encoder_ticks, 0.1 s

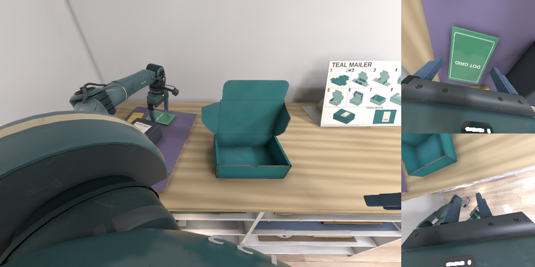R joints 83 44 -75 107 -83 76 20, 454 -85 167, 7 45 -89, 69 -67 -28, 36. L joints 43 75 -38 56 -107 89 -88, 384 680 41, -4 8 -100, -90 -44 0, 109. Torso joints 382. Base. Head 47 41. Camera 87 62 478, 51 55 -66, 73 -68 0
2994,2548,1197,3270,1100,2911,2273,36,2538,2898,1615,2686,826,3061,1050,109,382,0,0,2048,2582,2516

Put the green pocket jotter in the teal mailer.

2994,2548,1197,3270,1100,2911,2272,36,2522,2889,1610,2675,829,3036,1048,109,382,0,0,2048,2582,2516
